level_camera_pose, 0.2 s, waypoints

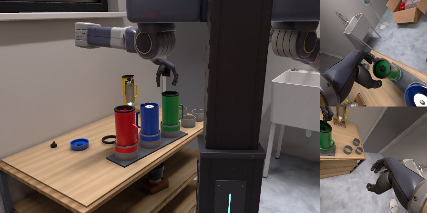R 399 253 1281, 0 100 0, -22 0 98, 43, tips 15 17 124, 24 76 125, 6 76 125, -10 40 66, -22 39 59. L 26 326 1355, -3 100 3, -90 -2 -43, 66, tips 15 -6 125, 24 -88 125, 6 -88 125, -10 -40 66, -22 -39 60. Base. Camera 615, 0 31 95, 100 1 0
R600563570500600500478500598043t500500500i500500500m500500500r500500500l500500500 L507582589497600503410498457066t500500500i500500500m500500500r500500500l500500500 B500500500

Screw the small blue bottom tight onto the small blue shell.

R600564571500600500478500598044l501500500 L507582589497600503410498457067i500499500m500501500
